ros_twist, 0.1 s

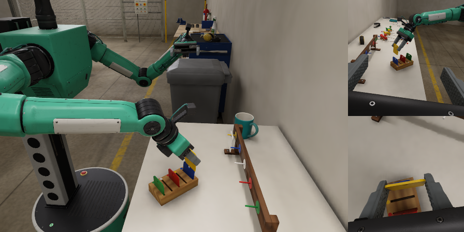R 670 -429 133, 49 36 -80, 58 -81 -1, 54. L 632 83 323, -1 -100 -7, -100 1 -6, 110. Camera 665 -963 550, -7 88 -47, 100 8 0

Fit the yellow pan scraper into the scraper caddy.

right_twist: {linear: {x: -0.047, y: 0.040, z: 0.000}, angular: {x: -0.01, y: -0.02, z: 0.13}}
right_gripper: {position: 0.048}
left_twist: {linear: {x: 0.000, y: 0.000, z: 0.000}, angular: {x: 0.00, y: 0.00, z: 0.00}}
left_gripper: {position: 0.110}
